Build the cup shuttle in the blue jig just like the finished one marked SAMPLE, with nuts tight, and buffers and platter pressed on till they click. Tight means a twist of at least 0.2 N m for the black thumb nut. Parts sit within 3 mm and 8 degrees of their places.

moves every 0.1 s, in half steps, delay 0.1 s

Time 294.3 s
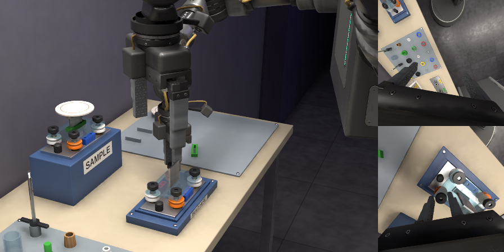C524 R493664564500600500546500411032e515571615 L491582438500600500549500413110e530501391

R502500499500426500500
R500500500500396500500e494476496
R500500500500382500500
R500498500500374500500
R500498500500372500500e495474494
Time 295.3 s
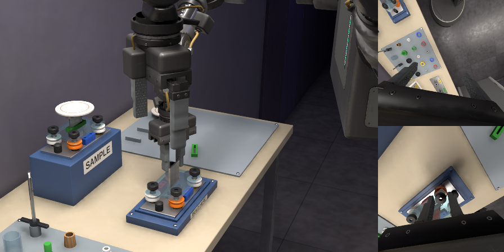C524 R493664564500600500570500571032e512561611 L491582438500600500549500413110e530501391

R500498500500372500500
R500500500500372500500e498488495 Le500500500
R500500500500370500500
R500500500500372500500e502504504 Le500500500
R498498501500372500500
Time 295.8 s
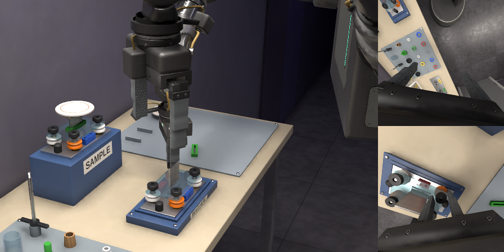C524 R493664564500600500467500594032e511556608 L491582438500600500549500413110e530501391

R501500502500372500500e502504505 Le500500500
R500500500500372500500
R500500500499370498500e502506504 Le500500500
R499500498500372500500
R500500500500372500500e502504504 Le500500500
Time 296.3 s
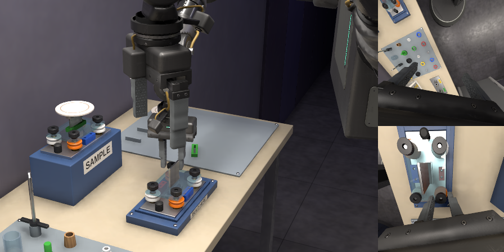C524 R493664564500600500401500511032e511556608 L491582438500600500548500413110e530501391

R500500500500372500500
R501500502500382500500
R500500500500402500483
R502498499500440500500
hold
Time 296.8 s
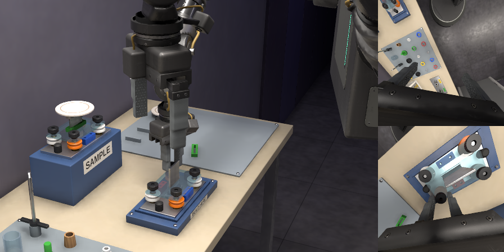C524 R493664564500600500435500424025e510554607 L491582438500600500548500413110e530501391

hold
R500500500499506498500
R500500500499536498500
R500500500500574500500
R500500500500606500500
